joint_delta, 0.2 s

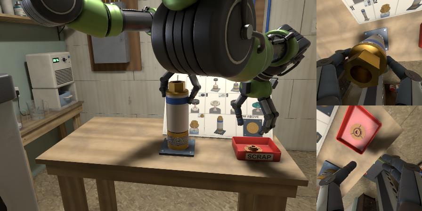R joints 35 0 92 39 -82 102, 448 -398 931, 0 0 -100, -76 -65 0, 59, tips 0 -39 145, 12 38 146, -12 38 146. L joints -40 35 55 26 -80 109, 529 -174 998, 7 20 -98, -31 -93 -22, 72, tips 0 45 145, 12 -45 147, -12 -44 146. Torso joints 816. Base. Camera -172 -237 1177, 94 18 -29, 17 -98 -4

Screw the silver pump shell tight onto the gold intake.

R500500500500500500501t500500500i500500500m500501500 L501531445510351163485t500486498i500512499m500511499 B500500500
